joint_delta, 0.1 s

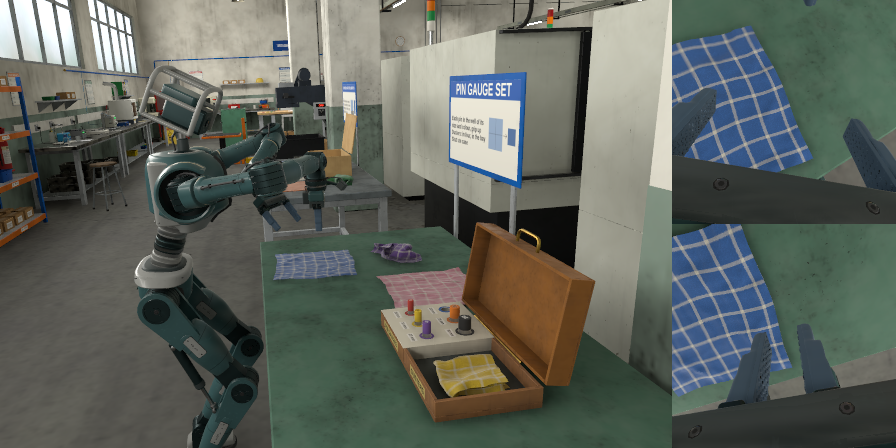R joints 105 41 -98 106 -79 88 -108, 442 -158 193, 1 1 -100, -16 -99 -1, 24. L joints 111 15 -106 134 -128 66 -86, 347 -58 188, 53 -42 -74, -63 -78 -2, 110. Torso joints 367. Base. Camera 259 -1784 634, 14 96 -26, 99 -16 -5

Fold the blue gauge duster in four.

R500501500500500500499500 L500499500499501500500500 B498513501
